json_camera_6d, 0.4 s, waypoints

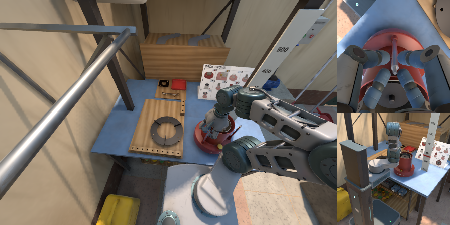R 223 99 629, 0 61 80, 6 -79 61, 24, tips 0 -22 158, 21 0 157, 0 22 157, -21 0 158. Base. Head 7 53. Camera 793, 0 -61 -79
{"arm": {"position": [0.223, 0.099, 0.629], "rotation": [-0.998, -0.045, 0.036, 0.058, -0.794, 0.605], "gripper": 0.024, "thumb": [0.000, -0.022, 0.158], "index": [0.021, 0.000, 0.157], "middle": [0.000, 0.022, 0.157], "ring": [-0.021, 0.000, 0.158]}, "base": [0.000, 0.000, 0.000], "head": [0.121, 0.919]}

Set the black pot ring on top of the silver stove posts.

{"arm": {"position": [0.219, 0.075, 0.602], "rotation": [-0.998, -0.046, 0.036, 0.058, -0.794, 0.605], "gripper": 0.032, "thumb": [0.000, -0.027, 0.158], "index": [0.027, 0.000, 0.157], "middle": [0.000, 0.028, 0.157], "ring": [-0.027, 0.000, 0.158]}, "base": [0.000, 0.000, 0.000], "head": [0.121, 0.919]}
